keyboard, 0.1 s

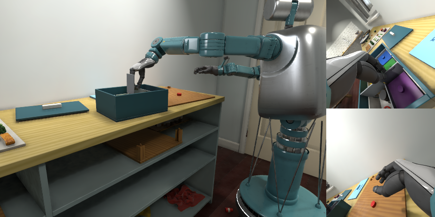R 225 122 1333, -77 17 -61, -62 0 79, 19, tips 15 30 124, 24 63 126, 6 63 125. L -116 163 953, -6 99 -8, 76 10 64, 0, tips 15 -42 124, 24 -54 126, 6 -54 125. Base. Camera 1068, 1 27 96, 100 -2 0

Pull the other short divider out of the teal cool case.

L> r5
